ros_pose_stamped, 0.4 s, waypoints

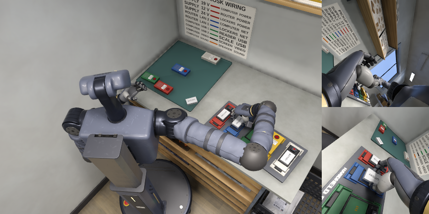R 237 -527 72, 0 0 -100, 65 76 1, 35, tips 15 24 124, 24 73 125, 6 73 125, -10 42 56, -22 42 51. L 268 -23 281, -52 -77 38, -85 41 -34, 52, tips 15 -14 124, 21 -80 125, 4 -80 125, -12 -81 122, -27 -83 109. Base. Camera -436 -342 1154, 57 18 -80, 10 -98 -15
right_pose: {position: {x: 0.2372, y: -0.5267, z: 0.0718}, orientation: {x: 0.344, y: 0.939, z: 0.003, w: 0.002}}
right_gripper: {position: 0.0346}
right_thumb: {thumb_x: 0.0154, thumb_y: 0.0237, thumb_z: 0.1238}
right_index: {index_x: 0.0239, index_y: 0.0732, index_z: 0.1253}
right_middle: {middle_x: 0.0063, middle_y: 0.0734, middle_z: 0.1247}
right_ring: {ring_x: -0.0104, ring_y: 0.0424, ring_z: 0.0561}
right_little: {little_x: -0.0219, little_y: 0.0416, little_z: 0.0507}
left_pose: {position: {x: 0.2684, y: -0.0233, z: 0.2815}, orientation: {x: 0.164, y: -0.532, z: 0.520, w: 0.648}}
left_gripper: {position: 0.0519}
left_thumb: {thumb_x: 0.0151, thumb_y: -0.0135, thumb_z: 0.1241}
left_index: {index_x: 0.0210, index_y: -0.0805, index_z: 0.1254}
left_middle: {middle_x: 0.0040, middle_y: -0.0803, middle_z: 0.1251}
left_ring: {ring_x: -0.0125, ring_y: -0.0808, ring_z: 0.1216}
left_little: {little_x: -0.0274, little_y: -0.0827, little_z: 0.1091}
base: {forward: 0.0000, left: 0.0000, turn_left: 0.000}

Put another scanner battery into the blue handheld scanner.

right_pose: {position: {x: 0.2371, y: -0.5270, z: 0.0544}, orientation: {x: 0.343, y: 0.939, z: 0.003, w: 0.001}}
right_gripper: {position: 0.0198}
right_thumb: {thumb_x: 0.0173, thumb_y: 0.0448, thumb_z: 0.1177}
right_index: {index_x: 0.0225, index_y: 0.0618, index_z: 0.1222}
right_middle: {middle_x: 0.0064, middle_y: 0.0630, middle_z: 0.1217}
right_ring: {ring_x: -0.0101, ring_y: 0.0423, ring_z: 0.0562}
right_little: {little_x: -0.0213, little_y: 0.0412, little_z: 0.0508}
left_pose: {position: {x: 0.2685, y: -0.0233, z: 0.2814}, orientation: {x: 0.164, y: -0.532, z: 0.520, w: 0.648}}
left_thumb: {thumb_x: 0.0152, thumb_y: -0.0128, thumb_z: 0.1240}
left_index: {index_x: 0.0210, index_y: -0.0804, index_z: 0.1250}
left_middle: {middle_x: 0.0040, middle_y: -0.0802, middle_z: 0.1248}
left_ring: {ring_x: -0.0125, ring_y: -0.0805, ring_z: 0.1216}
left_little: {little_x: -0.0280, little_y: -0.0835, little_z: 0.1097}
